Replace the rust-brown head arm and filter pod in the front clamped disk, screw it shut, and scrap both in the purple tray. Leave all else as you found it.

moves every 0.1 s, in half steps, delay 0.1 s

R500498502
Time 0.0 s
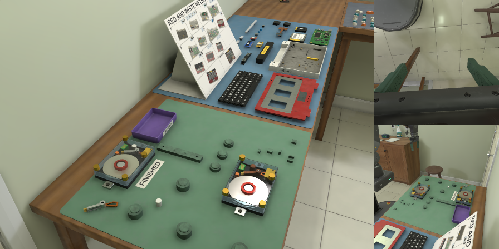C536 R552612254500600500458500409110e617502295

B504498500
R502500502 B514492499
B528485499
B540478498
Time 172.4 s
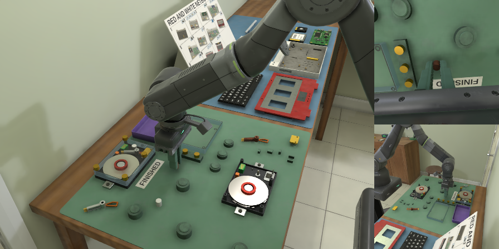C536 R490648409501600500458500409012e548526373

R502506500500500500512
hold
hold
hold
hold
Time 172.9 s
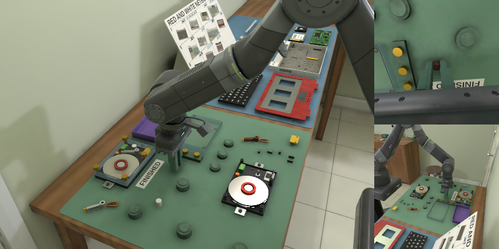C536 R490649409501600500458500409012e547527374

hold
hold
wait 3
R500494500
R500488500
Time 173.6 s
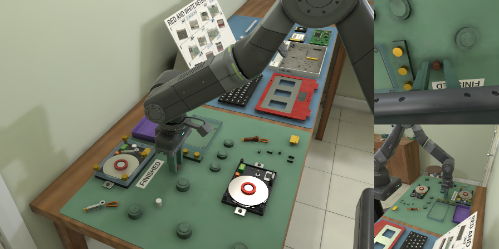C536 R490649409501600500458500409024e547527374

R502480500
R502474498500500502504
R499468488
R495466476
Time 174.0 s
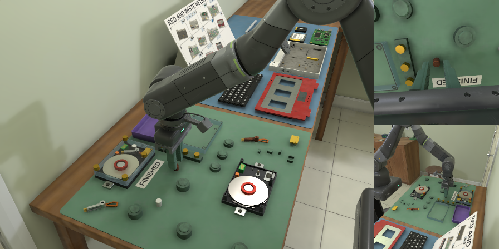C536 R490646409501600500458500409024e549526373

R488470453
R481476433
R478488423
R476496423
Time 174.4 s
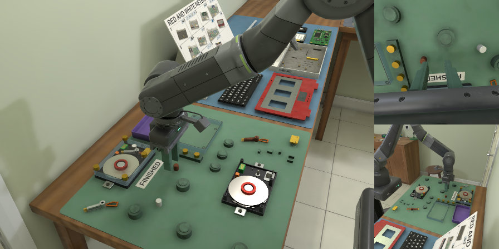C536 R487640399500600500458500409028e551522367

R478504423
R478510425
R485518443
R492524466
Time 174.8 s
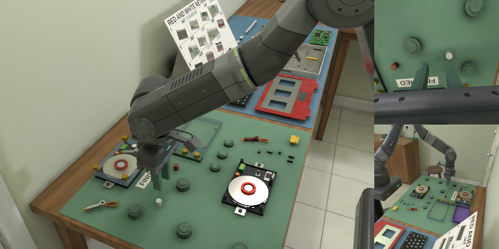C536 R482641383501600500458500409028e549523359

R497516486
R500504496
hold
hold
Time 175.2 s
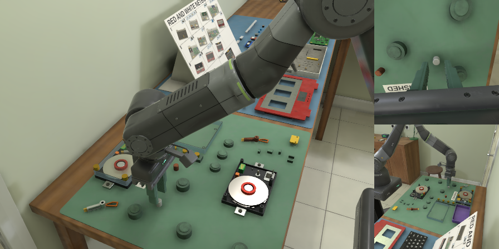C536 R480644378501600500458500409028e547525357

R502506502500502502500
R502514502500506502500
R502518500500504500500
R502518500
